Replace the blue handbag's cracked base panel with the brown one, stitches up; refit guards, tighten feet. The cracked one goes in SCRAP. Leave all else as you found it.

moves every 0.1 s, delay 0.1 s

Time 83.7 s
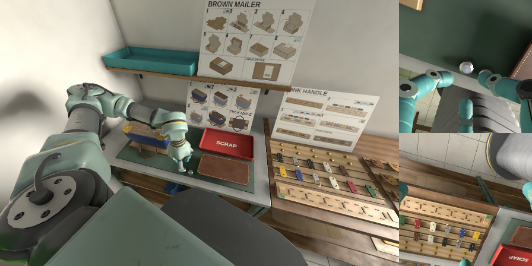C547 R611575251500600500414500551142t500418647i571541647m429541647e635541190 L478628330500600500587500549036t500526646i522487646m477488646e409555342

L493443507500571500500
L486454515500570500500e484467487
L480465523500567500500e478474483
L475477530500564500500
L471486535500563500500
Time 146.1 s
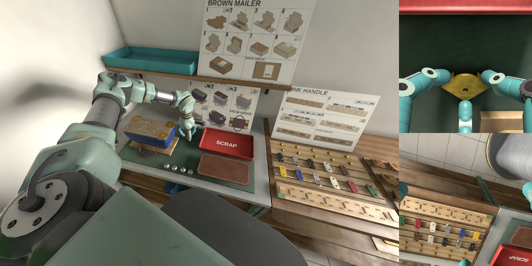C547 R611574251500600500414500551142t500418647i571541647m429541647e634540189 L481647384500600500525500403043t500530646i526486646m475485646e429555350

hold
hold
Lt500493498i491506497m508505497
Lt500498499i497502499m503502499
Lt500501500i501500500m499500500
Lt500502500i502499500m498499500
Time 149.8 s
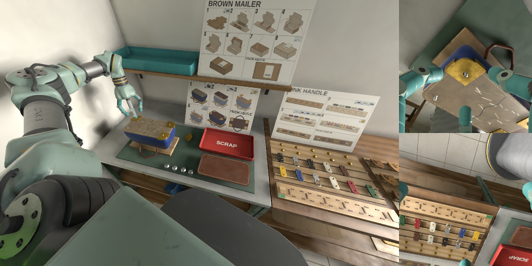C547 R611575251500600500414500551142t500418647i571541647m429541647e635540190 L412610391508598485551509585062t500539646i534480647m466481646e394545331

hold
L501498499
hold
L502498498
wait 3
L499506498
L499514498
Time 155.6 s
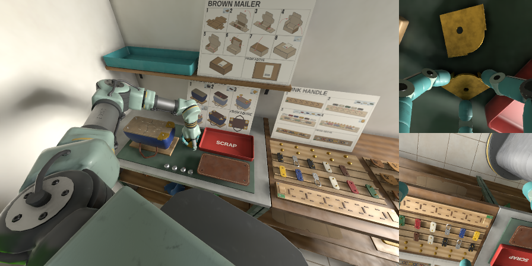C547 R611575251500600500414500551142t500418647i571541647m429541647e634540190 L487648369500600500566500575043t500531646i525485646m475486646e426560349

Lt500502500i501499500m499499500
Lt500503500i503499500m498498500
Lt500504500i504498500m497498500
L499499499t500504500m496498500
L499499499t500502500i502499500m496498500
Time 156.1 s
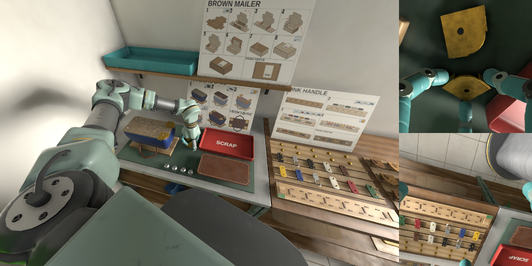C547 R611575251500600500414500551142t500418647i571541647m429541647e634540190 L487648369499600500566500575049t500534646i528484647m473484646e426560349

Li502499500
L499498499m498499500
L499496499
L499488499
L500475499
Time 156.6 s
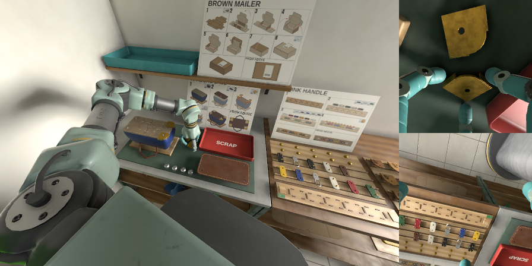C547 R611575251500600500414500551142t500418647i571541647m429541647e634540190 L487648369499600500566500575055t500536646i531482647m469482646e426560349

L500457499500502500500t500503500i503498500m497498500
L500438500501504500500
L498423499502512501500
L496414498504523503500
L482418492505533505500
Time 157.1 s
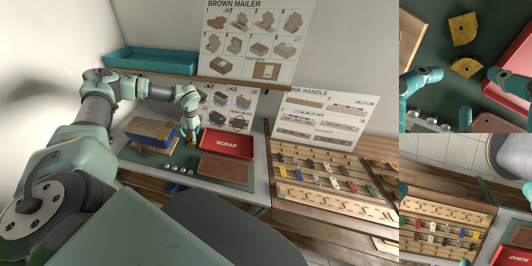C547 R611575251500600500414500551142t500418647i571541647m429541647e634540190 L487628369499600502571499571061t500539646i534480647m467480646e423551348

L461433485505539506500
L439456479505540507500
L425477474504540508500
L426494475504537508500
L437506478503532508500
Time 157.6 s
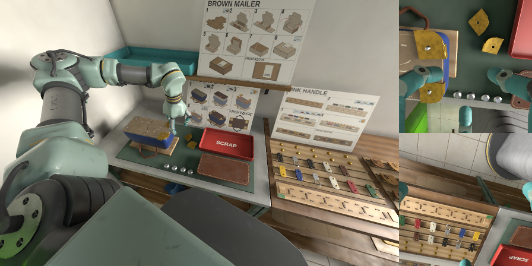C547 R611575251500600500414500551142t500418647i571541647m429541647e634540190 L468607363494599511596503527062t500539646i534480647m466480646e407538340

L456510485502523506500
L476508491
hold
L498500498500502501500
hold
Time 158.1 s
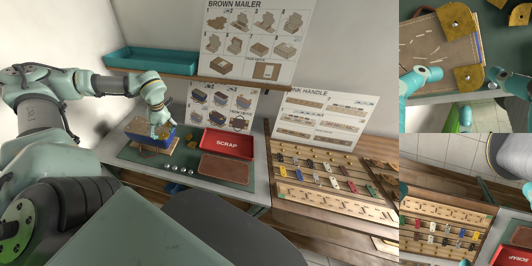C547 R611575252500600500414500551142t500418647i571541647m429541647e635540190 L455610359491598515600508502062t500539646i534480647m466480646e393542330

hold
L499506499500501500500
L498514499500502500500
L498520499
L498520499500502500500t500496500i496502500m503502500
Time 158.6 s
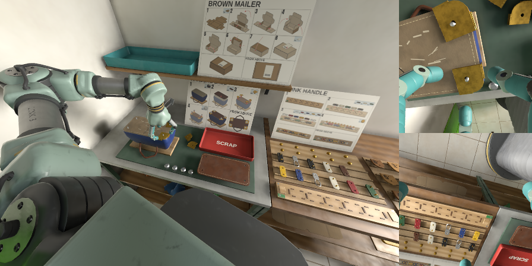C547 R611575251500600500414500551142t500418647i571541647m429541647e635540190 L454612359491598515600509500062t500539646i534480647m466480646e393543330

L499514499t500495500i496503500m504503500
L499508499t500495500i496503500
L500503499t500495500i496503500m504502500
L500501499t500495500i495503500m504502500
L500501499t500501500m504502500
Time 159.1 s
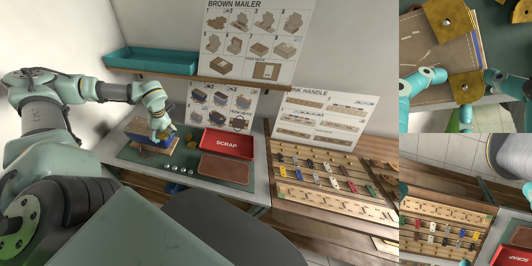C547 R611575251500600500414500551142t500418647i571541647m429541647e635540190 L454617359492598515600509499049t500532647i528484647m471484646e393545331

L499501499i495503500m504502500
Lt500498500i498501500m501501500
Lt500493499i494504498m505503498
Lt500492498i492504497m507504497
Lt500493498m508504497
Lt500493498i493504498m508505498
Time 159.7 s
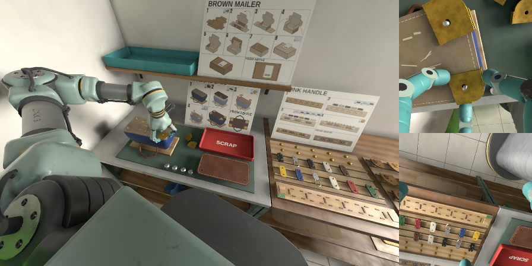C547 R611575252500600500414500551142t500418647i571541647m429541647e635540190 L454617359491598516600509499045t500532647i526485646m473485646e393545331

Lt500492498i493504498m509505497
Lt500491498i491505498m510506497
L499495499t500490497i490505497m511507496
L499486499i489506496m512508495
L505475499499500499500
L517466500497501498500
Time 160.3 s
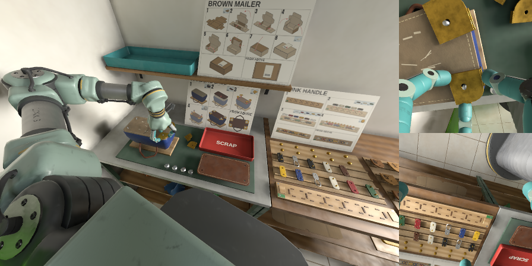C547 R611575251500600500414500551142t500418647i571541647m429541647e635540190 L454617359491598515600509499043t500531647i525486646m474485646e393544330

L535470500495502497500
L554485501493502497500
L559511500493502496500
L551539500492503496500e546508531
L533561499493503496500e533524523
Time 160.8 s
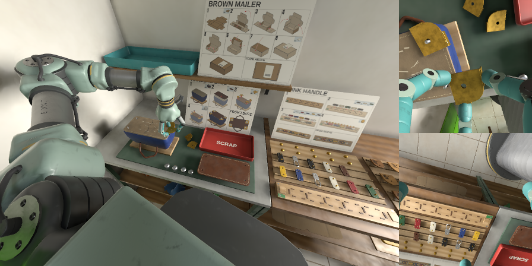C547 R611575252500600500414500551142t500418647i571541647m429541647e635540190 L470610359495600508600505496043t500531647i525486646m475485646e407540340

L515574499493502496500e522532516
L504576499495501496500
L499571499
L498560499
L498546499
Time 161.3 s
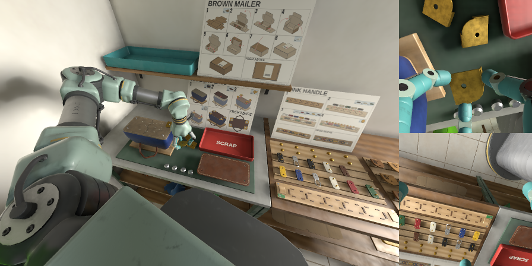C547 R611575251500600500414500551142t500418647i571541647m429541647e635540190 L477635359499600500600501494043t500531647i525486646m475485646e413550344

L499530499t500489496i488506495m511508496
hold
L499506499
hold
L499500499
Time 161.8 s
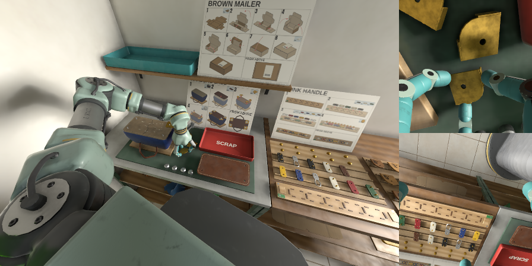C547 R611575251500600500414500551142t500418647i571541647m429541647e634540190 L476648359500600500600500493043t500530646i524485646m474485646e415556345

hold
Lt500493498i491505497m509506497
Lt500498499i497502499m503502499
Lt500501500i501500500m499500500
Lt500502500i502499500m498499500
Lt500503500i503498500m497499500
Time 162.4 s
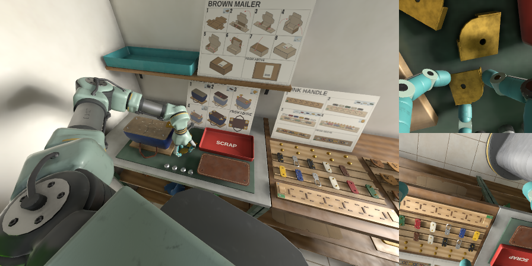C547 R611575251500600500414500551142t500418647i571541647m429541647e634540190 L476648359500600500600500494045t500531646i525485646m473484646e415557345

Lt500504500i504497500m497498500
hold
Li503498500
Li503499500m499500500
L500496499i502500500m499500500
L500493499
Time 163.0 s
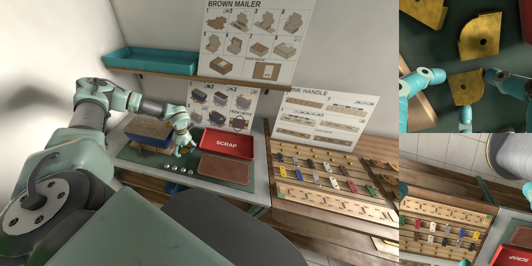C547 R611575251500600500414500551142t500418647i571541647m429541647e635540190 L476648359500600500600500494054t500535646i530482646m470482646e415557345

L499483499
L499472499t500504500i503499500m497498500
L499456500
L500444499500497500500
L500436500499481502500i501499500
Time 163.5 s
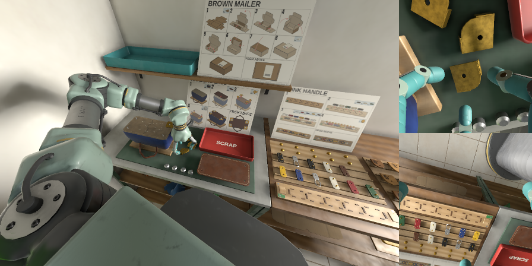C547 R611575251500600500414500551142t500418647i571541647m429541647e635540190 L476639359500600501600500494060t500539646i533481646m467481646e413553344

L500435500498461504500e500471498
L498436502498444506500e503472499
L494440507498435507500e504474499
L485449517499432508500
L475461527500431508500
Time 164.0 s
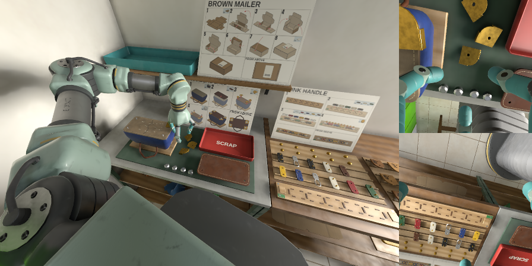C547 R611575251500600500414500551142t500418647i571541647m429541647e634540190 L475615360495600497586506550062t500539646i533480646m467480646e412543343

L467476536501431509500
L463489541502433510500
L466501538503439510500
L472509531503448510500
L482509519503465507500
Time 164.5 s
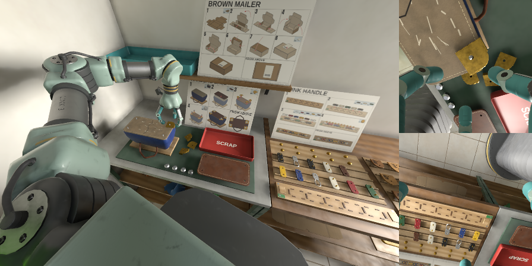C547 R611575251500600500414500551142t500418647i571541647m429541647e635540190 L462608375488599490506511599062t500539646i533480646m467480646e411541342

L490505510502481504500
hold
hold
hold
hold
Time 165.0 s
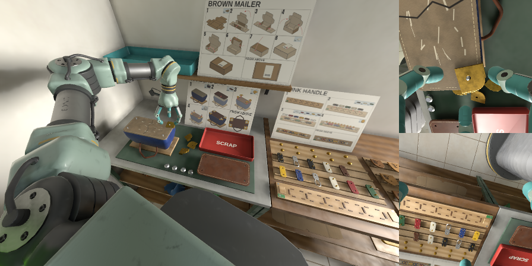C547 R611575251500600500414500551142t500418647i571541647m429541647e635540190 L460610378486598490489509599062t500539646i533480646m467480646e411542342

L500507499500500500500
L501514500500499500500
L501520499
L501519500t500497500i497502500m503502500
L500514499t500496500i496503500m504502500
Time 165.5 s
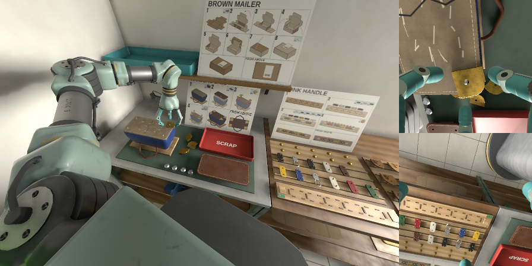C547 R611575251500600500414500551142t500418647i571541647m429541647e635540190 L460614378486598489488509599062t500539646i533481646m467480646e412543343

L500508499t500496500m504502500
Lt500496500i496502500m504502500
L500501499t500496500i496502500m504502500
Lt500496500i496502500m504503500
L499501499t500496500i496502500m504503500
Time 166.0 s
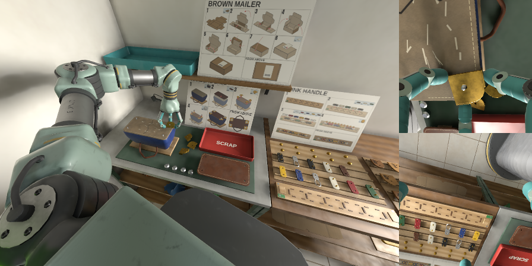C547 R611575251500600500414500551142t500418647i571541647m429541647e635540190 L460617378486598489488509599049t500533646i528484646m472483646e412545343

Lt500501500m499500500
L499501499t500498499i496502499m503502499
Lt500494498i492504497m508505497
Li493504498m507504498
Lm506504498
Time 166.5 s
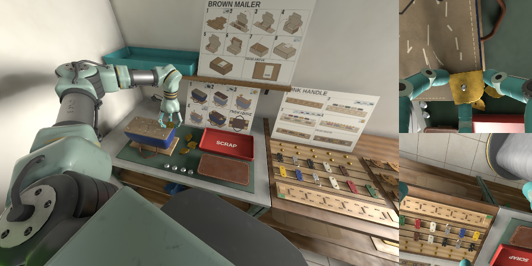C547 R611575251500600500414500551142t500418647i571541647m429541647e635540190 L460618378486598489488509599045t500532646i526485646m474485646e413545344

Lt500493499i494505499m507504498
L499495499t500493498i493505498m508505497
L499484499500501499500t500491498i491506498m509506497
L504474492501505498500t500490497i490507497m511508496
L512466481501510497500
L524469464501516495500i489507495
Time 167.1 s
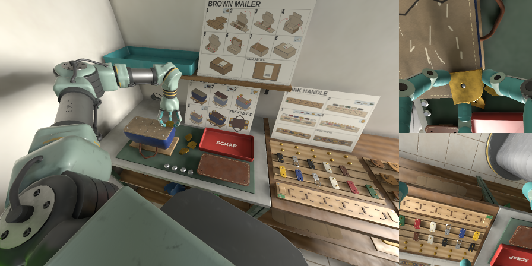C547 R611575251500600500414500551142t500418647i571541647m429541647e635540190 L460614378486598489489509599043t500531646i525485647m476485646e412544343

L536478448501520494500e499490498
L544490437501523493500e506495502
L549499431502524493500e512498506
L545515436502524493500
L536537447502524493500
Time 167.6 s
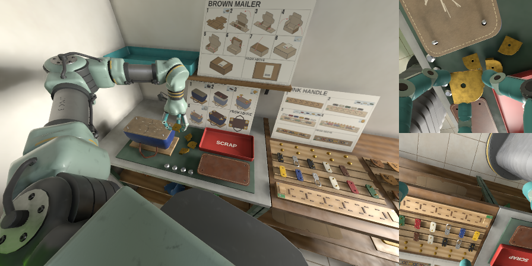C547 R611575251500600500414500551142t500418647i571541647m429541647e635540190 L474607360491599495516507599043t500531646i525486646m476485646e412540342

L523559464502523494500
L512575480502522494500
L504578491502517495500i489507495m509509496
L500575496501511496500
L499563498501505498500
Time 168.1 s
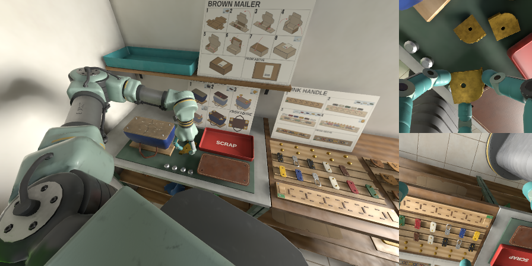C547 R611575251500600500414500551142t500418647i571541647m429541647e634540190 L484631345499600500547501588043t500531646i525486646m475486646e417554346

L499549498
L499532499e508516502
hold
L499506500
hold
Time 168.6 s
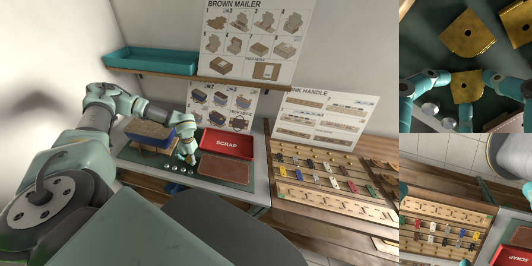C547 R611575251500600500414500551142t500418647i571541647m429541647e634540190 L484648345500600500549500587043t500531646i525485646m475486646e419561346

hold
Lt500490497i490508496
Lt500492498i493506497m507506498
Lt500497499i497502499m503502499
Lt500501500i501500500m499500500
Lt500502500i502499500m498499500
Lt500503500i503498500m497499500
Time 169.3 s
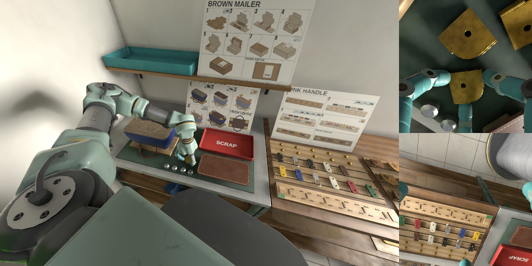C547 R611575251500600500414500551142t500418647i571541647m429541647e634540190 L484648345500600500549500587045t500532646i526485646m474485646e419561347

Lt500504500i504498500m497498500
Lt500502500
Lt500501500i503498500m497498500
hold
L500497499t500501500
L500493499
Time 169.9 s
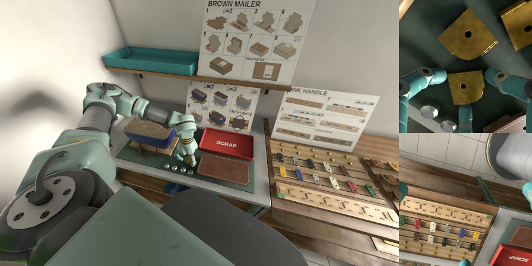C547 R611575251500600500414500551142t500418647i571541647m429541647e634540190 L484648345500600500549500587054t500535646i530482647m470483646e419561346

L500483499
L499470499t500503500i503499500m497498500
L499452499500499500500
L499437499500496500500
L499424500500483500500i501499500
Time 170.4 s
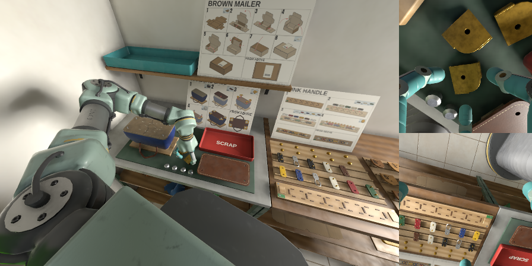C547 R611575251500600500414500551142t500418647i571541647m429541647e634540190 L484641345500600500549500587060t500538646i533481647m467481646e418558346

L496419501500468500500
L481425508500456500500e478469487
L464437517500451500500e465475479
L445458527499449500500
L432478534499449500500
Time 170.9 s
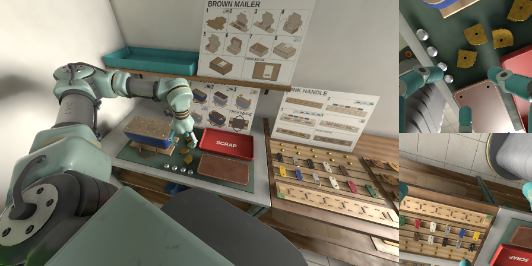C547 R611575251500600500414500551142t500418647i571541647m429541647e634540190 L480612347500600501511499599062t500539646i534480647m466480646e409545342

L425492537499449500500
L422498539500449501500
L422500539500449501500
L423500539500449501500
L425500538500451501500
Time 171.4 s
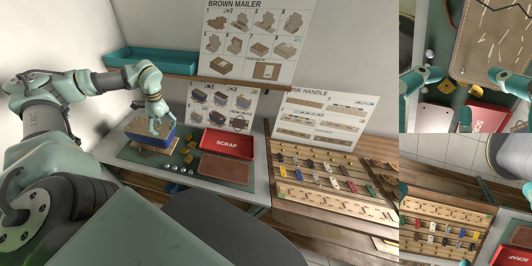C547 R611575251500600500414500551142t500418647i571541647m429541647e635540190 L452607362500600499444501583062t500539646i534480647m466480646e391548328

L428500535501453501500
L437500530501459501500
L450500524501467501500
L468499515500479501500
hold
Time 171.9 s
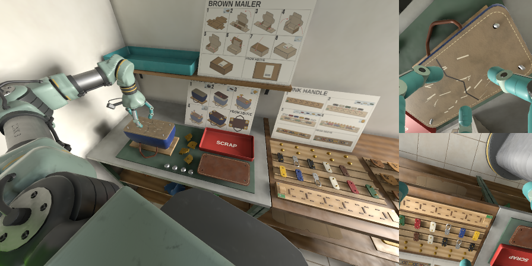C547 R611575251500600500414500551142t500418647i571541647m429541647e635540190 L426607376500600499407500536062t500539646i534480647m466480646e383551320

L494498502
L499498500501499500500
hold
hold
hold
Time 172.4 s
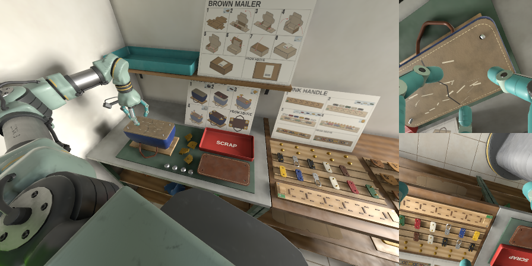C547 R611575251500600500414500551142t500418647i571541647m429541647e635540190 L421607379500600500404500527062t500539646i534480647m466480646e382551320

Lt500504501i504498501m497498501
Lt500522502i519489502m481489502
Lt500547496i541476496m459476496
Lt500559483i552470484m448470485
Lt500546480i543475480m457475480
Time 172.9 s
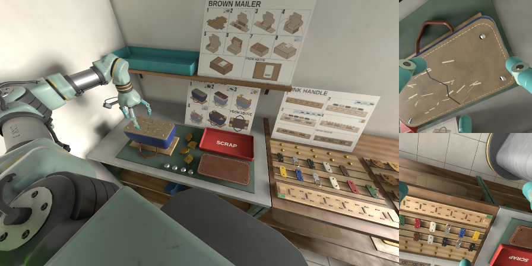C547 R611575251500600500414500551142t500418647i571541647m429541647e635540190 L422607379500600500404500527127t500573647i561464648m439464648e382551320

Lt500525485
Lt500507494
Lt500505495
Lt500505494
Li501500499
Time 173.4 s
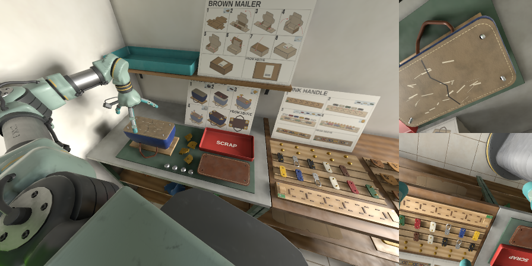C547 R611575251500600500414500551142t500418647i571541647m429541647e635540190 L422607379500600500404500527142t500607629i595445629m405445629e382551320

hold
L500505498t500492507i492505505m508505505
L500515499t500488510i489507508m511507508
L500525499500501500500t500489509i489506508m511507508
L499529499t500487509i490506508m511506508
